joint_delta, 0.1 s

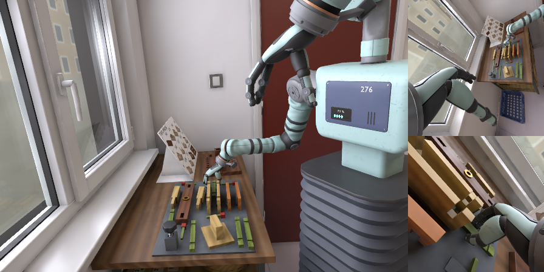R joints -17 27 18 109 43 -73 36, 313 -481 22, -4 2 -100, 90 -42 -4, 23, tips 13 22 104, 18 57 106, 4 57 106. L joints 102 68 -68 91 147 -85 4, 479 139 494, 0 0 -100, -34 94 0, 81, tips 13 10 103, 18 -89 104, 3 -90 105. Torso joints 317. Base. Camera 772 461 557, -40 -88 -27, -90 43 -8

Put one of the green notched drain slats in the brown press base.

R500500500500500500500477t500510498i501494498m500494497 B500500500
